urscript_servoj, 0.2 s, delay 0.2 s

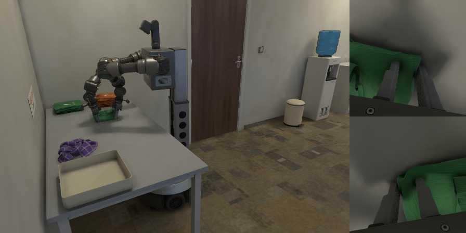R joints 88 -17 -130 54 -65 28 -26, 528 -5 798, -16 -13 -98, 17 -98 10, 25. L joints 89 -14 -122 106 -67 -25 40, 400 -30 801, 29 -3 -96, -16 98 -8, 26. Torso joints 734. Base. Camera 421 1768 1454, -26 -90 -36, -96 28 -2
servoj([1.5366, -0.2897, -2.2763, 0.9410, -1.1410, 0.4874, -0.4520]) # right
rq_move(197) # right
servoj([1.5538, -0.2422, -2.1253, 1.8528, -1.1629, -0.4284, 0.6964]) # left
rq_move(195) # left
set_torso([0.734])
set_base([0.000, 0.000, 0.0000])

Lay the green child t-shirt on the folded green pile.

servoj([1.5323, -0.2856, -2.2797, 0.9378, -1.1370, 0.4852, -0.4556]) # right
rq_move(220) # right
servoj([1.5495, -0.2472, -2.1270, 1.8384, -1.1603, -0.4275, 0.6885]) # left
rq_move(218) # left
set_base([0.000, 0.000, 0.0004])
